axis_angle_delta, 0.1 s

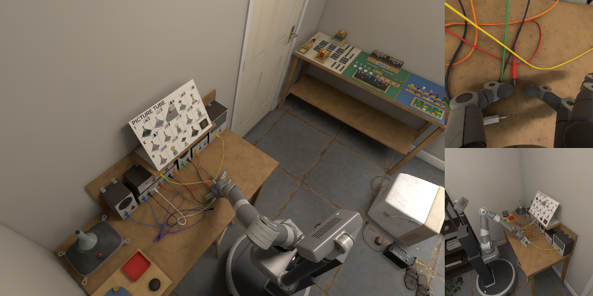R 557 -12 9, 56 -16 -81, -11 -99 12, 20, tips 0 -23 158, 30 125 157, 0 21 160, -30 122 159. Camera 117 593 1460, 33 -49 -81, -77 -63 7

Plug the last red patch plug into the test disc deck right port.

position: 0.2 0.7 -0.1; gripper: 2.1; thumb: 0.0 -0.1 0.0; index: 0.0 -0.1 0.0; middle: 0.0 0.0 0.0; ring: 0.0 0.3 -0.3
